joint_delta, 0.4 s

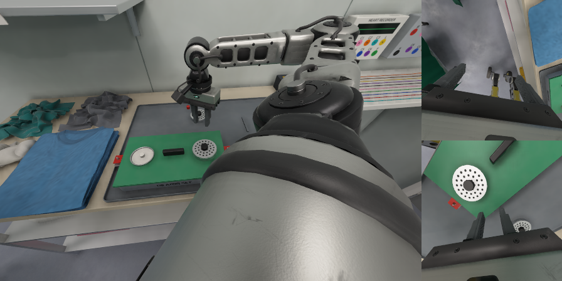R joints 62 96 -66 125 -89 86 -67, 304 -394 131, 0 1 -100, 99 12 0, 32. L joints 105 46 -90 85 -80 101 -140, 492 254 256, 0 0 -100, 0 -100 0, 110. Torso joints 414. Base. Head -60 48. Camera 80 -68 466, 33 -58 -74, -87 -50 0

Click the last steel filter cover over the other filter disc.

R500422526261484537332510 B500500500
